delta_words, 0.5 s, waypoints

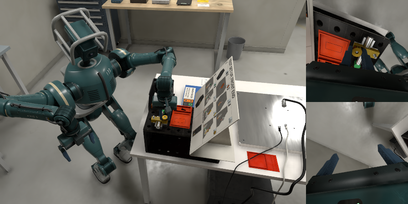R -340 754 533, 0 100 0, 68 0 73, 110. L 26 766 716, 0 100 0, -100 0 10, 25. Base. Camera 1022, -3 68 73, 100 4 0

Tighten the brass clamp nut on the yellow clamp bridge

R right 0 L down 1 away 1 cw 64 close 25 B500500500
